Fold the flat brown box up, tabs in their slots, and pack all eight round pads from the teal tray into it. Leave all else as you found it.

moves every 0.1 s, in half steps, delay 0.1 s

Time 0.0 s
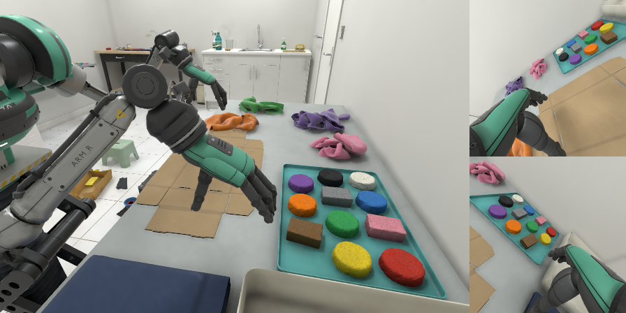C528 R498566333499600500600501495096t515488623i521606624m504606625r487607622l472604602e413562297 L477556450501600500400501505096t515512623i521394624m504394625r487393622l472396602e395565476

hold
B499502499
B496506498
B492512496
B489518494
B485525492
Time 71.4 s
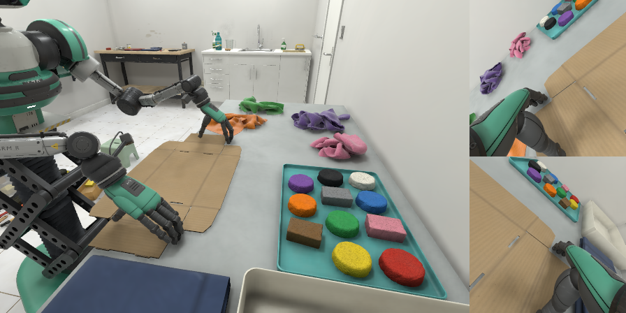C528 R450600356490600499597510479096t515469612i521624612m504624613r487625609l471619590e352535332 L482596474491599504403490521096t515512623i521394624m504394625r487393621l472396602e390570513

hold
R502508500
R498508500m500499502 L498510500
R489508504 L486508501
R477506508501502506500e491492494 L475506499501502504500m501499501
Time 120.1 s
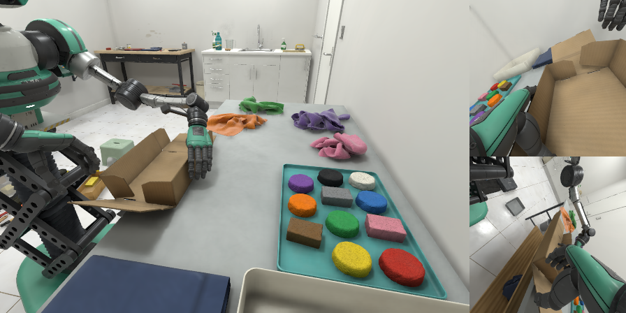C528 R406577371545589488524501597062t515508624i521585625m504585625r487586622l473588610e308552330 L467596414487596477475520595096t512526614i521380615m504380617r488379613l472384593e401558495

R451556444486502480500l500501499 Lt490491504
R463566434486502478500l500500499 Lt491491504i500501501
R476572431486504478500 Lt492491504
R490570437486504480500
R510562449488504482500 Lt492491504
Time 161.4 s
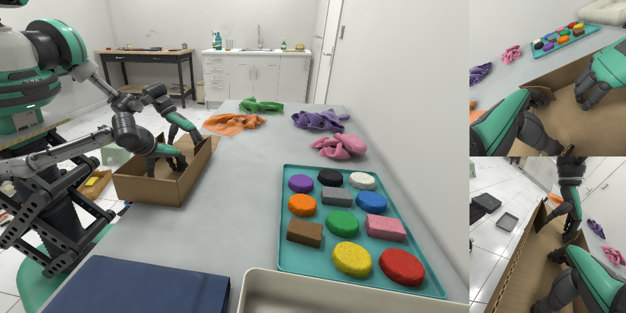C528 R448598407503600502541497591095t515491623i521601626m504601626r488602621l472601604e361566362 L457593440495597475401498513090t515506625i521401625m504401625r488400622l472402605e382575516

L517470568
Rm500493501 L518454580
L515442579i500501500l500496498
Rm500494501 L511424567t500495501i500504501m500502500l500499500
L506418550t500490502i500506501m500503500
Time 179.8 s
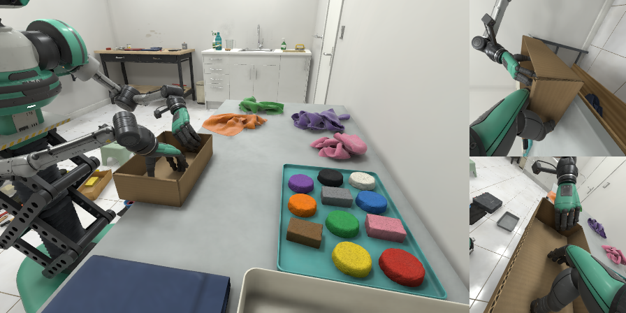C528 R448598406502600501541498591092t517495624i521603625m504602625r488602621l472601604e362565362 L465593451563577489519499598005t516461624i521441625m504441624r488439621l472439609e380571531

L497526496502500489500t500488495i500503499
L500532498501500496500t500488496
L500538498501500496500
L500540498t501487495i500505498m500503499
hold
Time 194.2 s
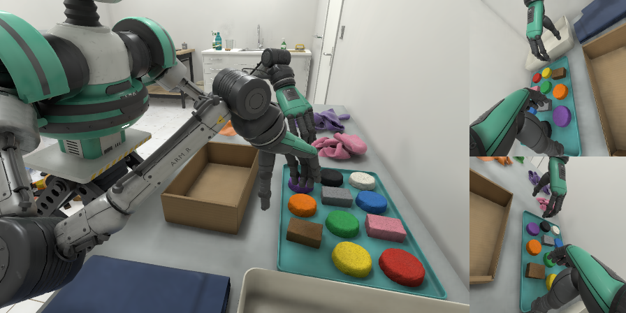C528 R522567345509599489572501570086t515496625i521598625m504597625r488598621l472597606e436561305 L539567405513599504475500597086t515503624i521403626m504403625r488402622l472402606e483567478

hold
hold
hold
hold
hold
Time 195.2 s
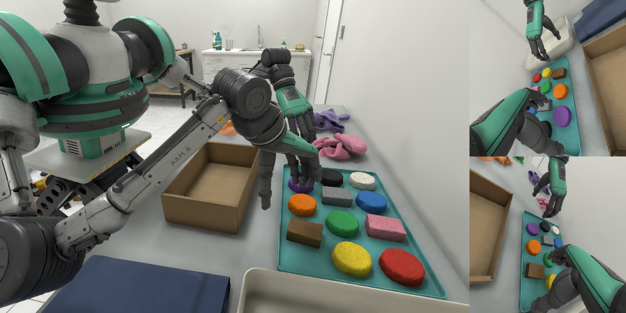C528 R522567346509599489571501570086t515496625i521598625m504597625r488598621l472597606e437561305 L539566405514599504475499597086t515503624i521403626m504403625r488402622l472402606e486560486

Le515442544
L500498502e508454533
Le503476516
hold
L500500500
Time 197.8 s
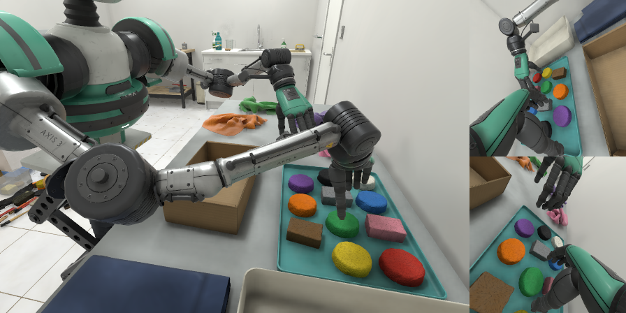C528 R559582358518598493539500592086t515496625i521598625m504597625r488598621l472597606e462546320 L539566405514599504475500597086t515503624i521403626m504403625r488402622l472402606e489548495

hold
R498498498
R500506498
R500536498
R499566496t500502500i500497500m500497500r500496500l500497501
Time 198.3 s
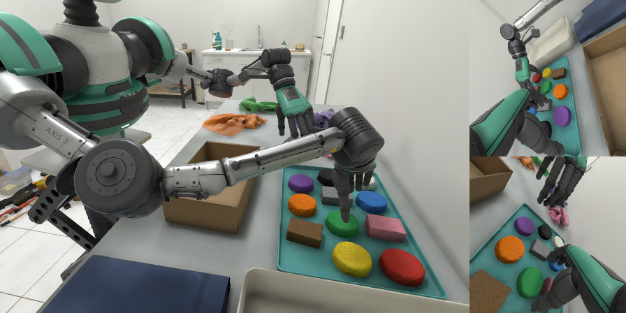C528 R560584358519598493538499593086t515496625i521598625m504597625r488598621l472597606e464545323 L538566405514599504475500597086t515503624i521403626m504403625r488402622l472402606e489548495

R499568496t500508500i500492500m500492500r500491500l500492503
R499548496t500511500i500488500m500488500r500487500l500492503
R498524498t500510500i501490500m500490500r500494500l499495501
R498510500t500503500i501495500m500495500r500495500l499499500
Rt500503500i500498500m500498500
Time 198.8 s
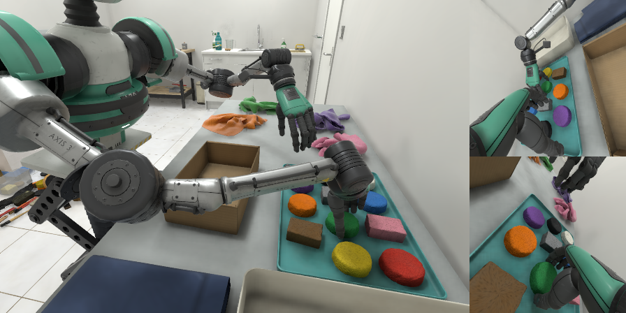C528 R560597357519598493538499593064t515506625i521586625m504585625r488587621l473585610e462550325 L539566405514599504475500597086t515503624i521403626m504403625r488402622l472402606e489548495

Rt500503500
R500496500
R500484500i500497500m500498500r500495500l499499498
R500454498t500508500i500494500m500497500r500494500l499498498
R498426498t501514499i500491499m500495499l500497498e504472481
R494410501t501515499m500495499r500497500l500498499
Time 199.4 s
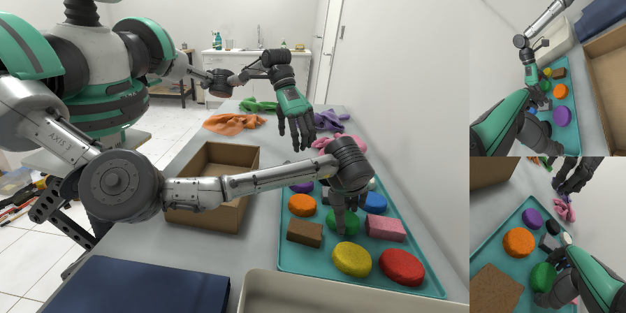C528 R560595357519598493538500593062t515508625i521584625m504584625r488582621l473582611e463549324 L539566405514599504475500597086t515503624i521403626m504403625r488402622l472402606e489548495

R487412505t500510499i500493500m500494500r500496500l500497500
R467432508500498502500t500506499m500494500r500495500l500495500 L506500499
R443452513501498504500t500503500r500495500l500495500 L516500499502498498500
R420476518501498506500t500502500m500496500r500496500l500496500 L534500495501496494500
R405492523502496508500t500502500r500497500l500497500 L552498494502496491500
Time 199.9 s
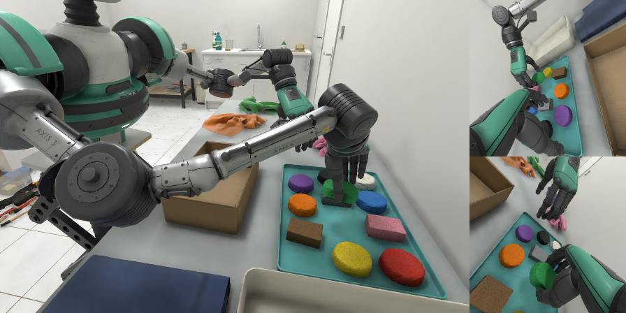C528 R553574359518598493537500593047t515516624i521578625m504579625r488574621l473576609e460545317 L540567405514599504474499597086t515503624i521403626m504403625r488402622l472402606e489548494

R397500526504494509500t500502500r500498500 L564498492502496491500
R395500526504494509500t500502500 L571500490504494489500
R396502528504496509500t500502500i500498500e448518461 L575502487504494487500
R394502529504496509500 L575504487504494487500
R394502529504494509500 L573512488504494489500
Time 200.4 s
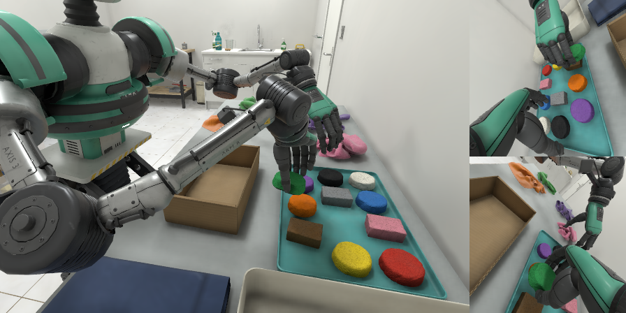C528 R527572365513599495534500594050t515513625i521577626m504578626r488571621l473573609e447552306 L557567403522597508470499595086t515503624i521403626m504403625r488402622l472402606e494546486

R394502529502494510500t500503500 L569522489504494489500
R396502528502496508500 L568528491504494487500
R395502526503496507500 L566536491502496487500
R395502526504494509500 L566538491502496489500
R396500528504494509500t500503500 L568540491504494489500
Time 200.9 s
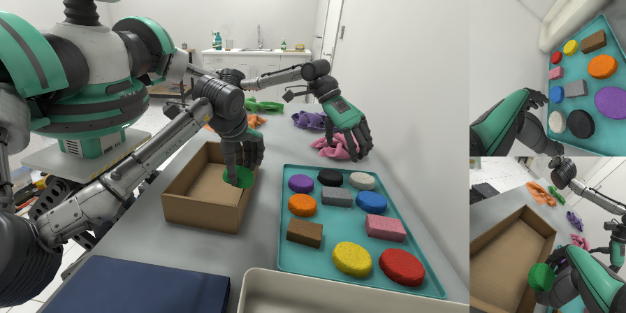C528 R499573372507600498530500595051t515512625i521577626m504578626r488571621l473573609e434555298 L576573400530595512465499594086t515503624i521403626m504403625r488402622l472402606e498546476

R396500528504496509500 L568540491504494487500
R401500525503496507500i500498500 L562536492502496487500
R436500517501496506500 L538522495
L514508497501498496500
hold
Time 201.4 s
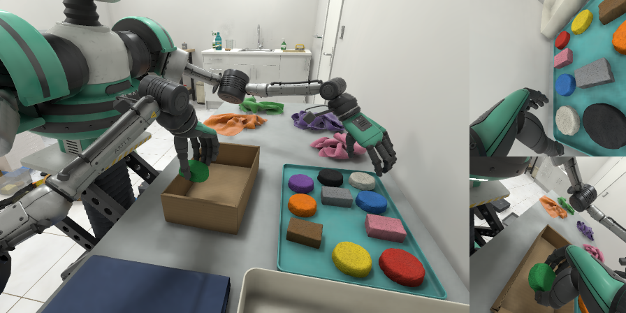C528 R475572379501600500526500597051t515511625i521578626m504578626r488571621l473573609e423555294 L591582398537592515462500592086t515503624i521403626m504403625r488402622l472402606e500545464

L500500500500500500500
R500500500
hold
hold
hold
R498500500
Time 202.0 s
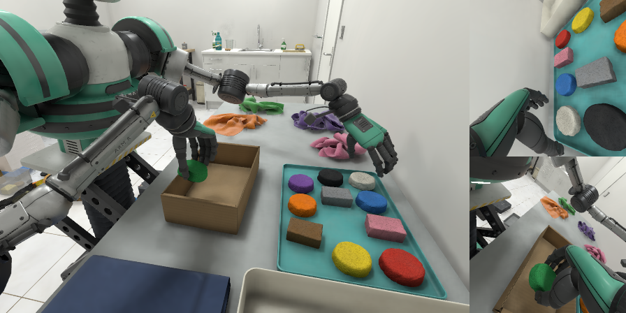C528 R475573379500600500526500597052t515511625i521578626m504578626r488571621l473573609e423555294 L592582398537591516461500592086t515503624i521403626m504403625r488402622l472402606e500545464

R496498499
hold
hold
hold
R500528500 L500536500
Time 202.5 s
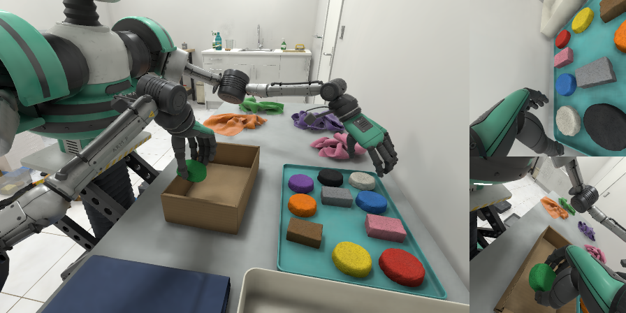C528 R474572379500600500526500597052t515511625i521578626m504578626r488571621l473573609e423555293 L592582398537591516461500592086t515503624i521403626m504403625r488402622l472402606e500545464

R500558500 L500568500t500497500i500502500m500503500r500503500l500502501
R498572500 L500574498t500491500i500507500m500508500r500508500l500507503
R498570500 L500550498t500488500i500511500m500512500r500512500l500510503
R498566498 L498528500i500511500m500510500r500510500
R498560498 Lt500496500i500501500m500501500r500505500
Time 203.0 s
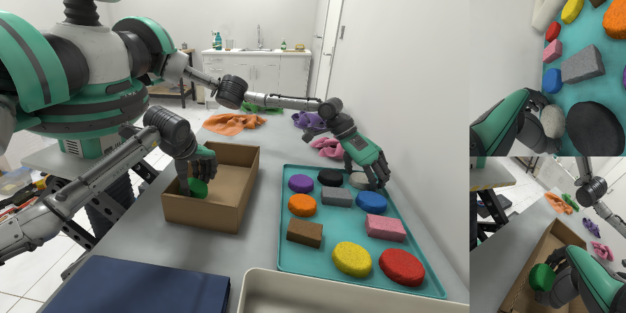C528 R474588379500600500526500597052t515511625i521578626m504578626r488571621l473573609e417557294 L592595398537592516461500592067t515494624i521412626m504412625r488412622l472411609e499549462

R498544500500498500500t500501500i500502500m500502500r500505501l499505501 L500502500t501491500i500504500m500502500r500504500l500503500
R500528500t500495500i500509500m500509500r500514501l499514501 L500504500t501485499i500507500m500504499r500503500l500503500
R500514500t500491500i500513500m500513500r500515501l500519498 Lt501486499r500503500l500503500
Rt500492499i500512499m500512499r500514500 Lt500487499i500509500m500506500r500504500l500504500
Ri500507499r500510499 L500500502t500493499r500505500l500505500
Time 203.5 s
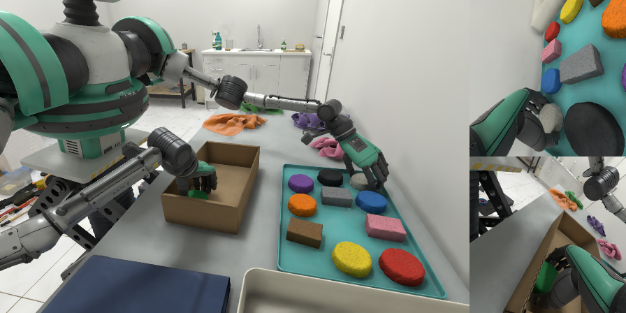C528 R474596379500600500525500597069t515504625i521588626m504588626r488585623l472589609e414559294 L592596397538591515461500592053t516483624i521414626m504416625r488418622l472416609e498549462

Rt500498500i500502500m500502500l500503499 L500490502t500497500i500506500m500505500r500505500
Rl500501500 L500460502t500499500i500505500r500504500l500504500
R500492500 L500426500t500499500m500504500r500503500l500503500
R500472500 L496410501t500499500i500503500e514468520
R498452500 L486412503500502502500t500499500i500502500r500502500
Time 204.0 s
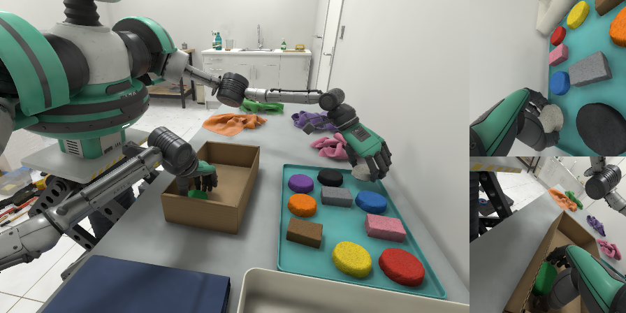C528 R474595379500600500525500597076t515501625i521592626m504592626r488593622l473594607e414559294 L592586398537591516461500592049t515484624i521419626m504419625r488424622l473423609e499547463

R500436500 L468428504499506506500t500499500l500501500
R500428500 L449448508500510508500
R504428501 L423472513498512513500t500498500
R514434499500500498500t500496500i500504500m500504500r500504500l500503499 L405486516499516516500i500501500
R532450498t500495500i500505500m500505500r500505500l500504498 L398496520500518518500
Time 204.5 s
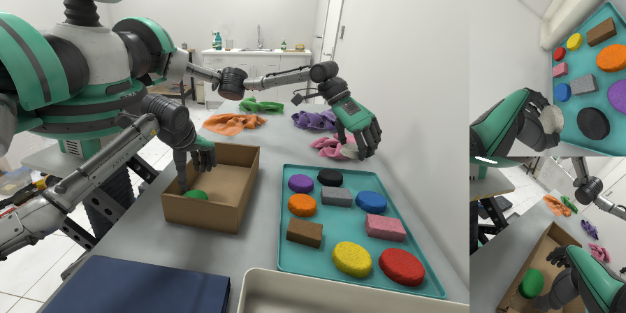C528 R474578378500600500525500597076t515501625i521592626m504592626r488593622l473594607e420556293 L578572400533594513468498595052t515487625i521419626m504420626r488426622l473424609e500544472

R550468496499500496500 L396500522500518518500m500501500
R566484493499498494500 L395502525498518519500
R577494489498498492500l499503499 L395500526498518519500t500497500
R580500484498500492500 L396500530500518518500
R580500480497500493500 L396500530500518518500e468498557
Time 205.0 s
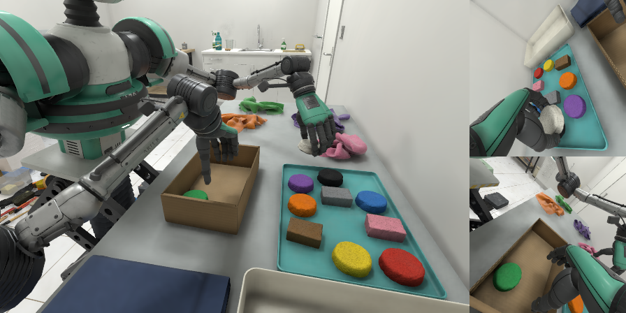C528 R488572377504600500524499597086t515496625i521597626m504597626r488598622l473595607e430556297 L554571405522597508483496599053t515487625i521419626m504420626r488426622l473424609e493548488

R579502477497498493500 L396500528500518518500
R579506477498498490500 L395498526498518519500
R579512478498500490500 L395500525498518521500
R578516481498500492500 L394500521500518518500
R577520487498498492500 L395500514500518518500
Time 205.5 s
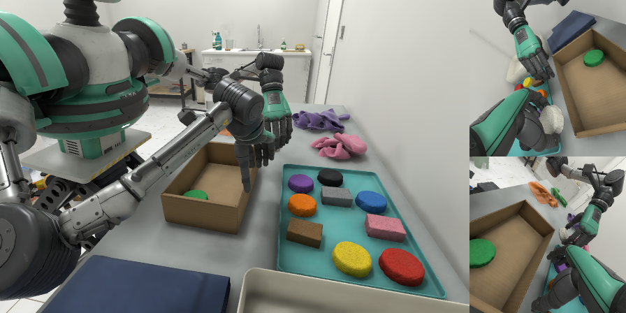C528 R511574371511599497523500597086t515496625i521597626m504597626r488598622l472598606e439555302 L523571413507600504502496600053t515487625i521419626m504420626r488426622l473424609e484547502

R578522493498498490500 L394500510498518519500
R578522503498500490500 L394500502498518519500
R578520511498500492500 L393500496500518518500
R579520517498500492500 L393500492500518518500
R573520518498500492500 L399498493499516516500
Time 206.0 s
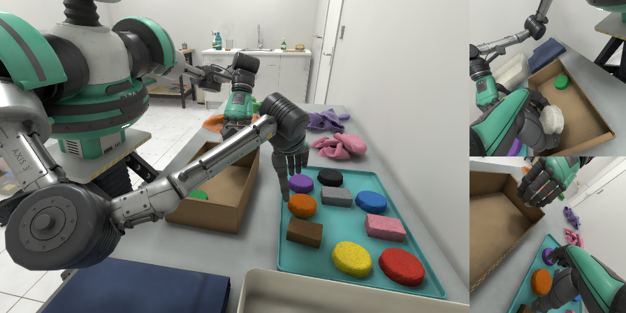C528 R532580371518598497522500598086t515496625i521597626m504597626r488598622l472598606e449554310 L495571414493600504519498598053t515487625i521419626m504420626r488426622l473424609e477547510

R545512514 L436498494498510511500
R518504507 L475500497499504506500
R502498502500500498500
hold
hold
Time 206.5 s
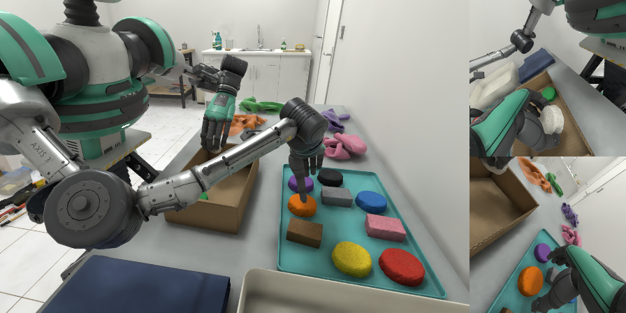C528 R540583373520598496522500598086t515496625i521597626m504597626r488598622l472598606e456553316 L484571413486599504525500597053t515487625i521419626m504420626r488426622l473424609e476547510

hold
R500536500 L500536500
R502570500t500502500i500498500m500498500r500497500l500498501 L500572500
R502574500t500507500i500493500m500492500r500492500l500493503 L500590500
R502548500t500511500i500489500m500488500r500488500l500490503 L500586500t500497500
R500526500t500510500i500490500m500490500r500490500l500491502 L500572500t500501500i500498500m500498500r500495500l500497501
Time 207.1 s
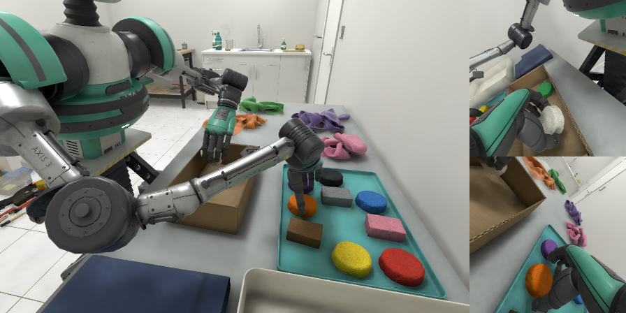C528 R541593373520598496522500598080t515499625i521594626m504594626r488594622l472596607e454557318 L484583413486599504525500597053t515487625i521419626m504420626r488426622l473424609e472550511

Rt500503500i500497500m500495500r500495500l500496501 L498552500t500507500i500493500m500492500r500487500l500490500e491504504
Rt500503500i500497500m500498500r500498500l500499500 L498528500t500510500i500490500m500489500r500483500l500484498
R500502498l500499500 Lt500509499i500492499m500490499r500487500
L500502500m500495499
R500500500i500499500r500496500l500496500 L500498500t500502500i500499500
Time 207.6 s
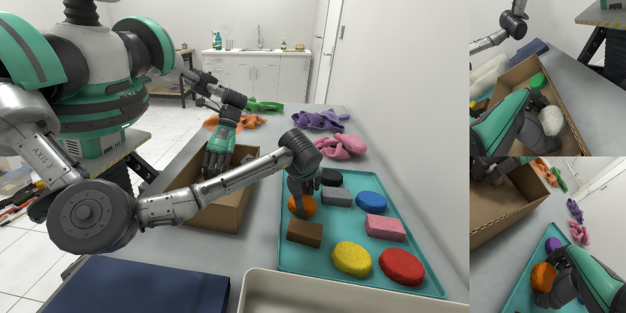C528 R541596373520598496522500598063t515507625i521585626m504585626r488585622l473587609e453558318 L484595413486599504525500597073t515497625i521409626m504409626r488409622l473408608e470552512

R498492500t500507500i500497500m500497500r500495500l500496500 L500486500
R498478500t501513499i500494499m500495499 L500468500
R500446500t501514499i500493499m500495499l500498500 L502440500
R498418500t501513499i500492500m500494499r500497500l500497500e515468485 L502416500t500503500i500496500m500497501r500496500l500497499
R494406499t500508499i500494500m500493500r500495500l500495500 L508410500500500498500t500505500i500495500m500495501r500495500l500495498
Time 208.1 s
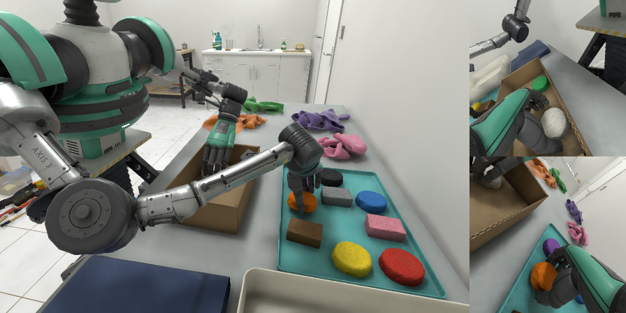C528 R541592373520598496522500598053t516514624i521582625m504583625r488580622l473582609e454556318 L484589413486599503525500597076t515499625i521408626m504408625r488408622l473407607e471550512

R483414495500500502500t500504500r500494500l500495500 L521420502499500496500m500496500
R457436490501500504500t500502500m500495500r500495500l500495500 L547444503499500494500
R432462485501500506500t500502500r500496500 L574470504498498490500
R409484483502502508500t500502500 L592488501497498486500r500499500
R397494485502502510500t500502500i500498500l500499500 L601496495497498484500
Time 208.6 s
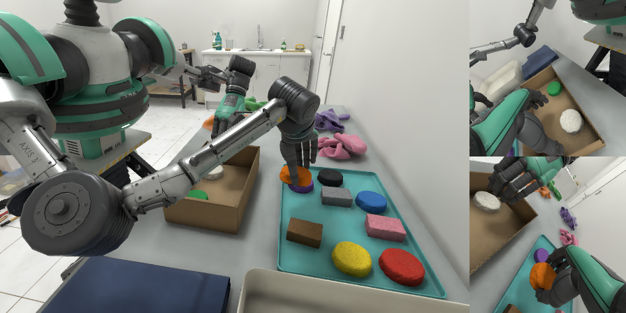C528 R535574372519598496522500598048t516515625i521579625m504578625r488573622l473575609e452551311 L491572413490599503524500597086t514504625i521403626m504403625r488403622l473402605e477547510

R390500491502502512500 L603502486497500484500
R390502499502502512500t500502500 L599508477497500484500
R390502513504502511500 L595518465497498482500
R390502523504500511500 L592524458497498482500
R392502529502500512500i500499500 L589530454497498482500
